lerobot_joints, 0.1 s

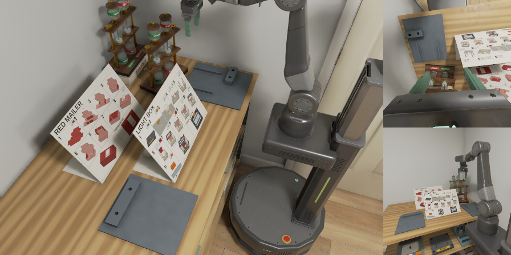R joints 2 26 61 0 93 1, 563 -78 408, 0 1 -100, 4 100 1, 80. Torso joints 534. Base. Camera 162 1042 1165, 22 -61 -76, -94 -34 0
{"j1.pos": 1.6, "j2.pos": 25.7, "j3.pos": 61.3, "j4.pos": 0.3, "j5.pos": 93.0, "j6.pos": 0.8, "grip.pos": 73, "t1.pos": 534.4, "forward.pos": 0.0, "left.pos": 0.0, "turn_left.pos": 0.0}

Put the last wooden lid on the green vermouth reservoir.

{"done": true}
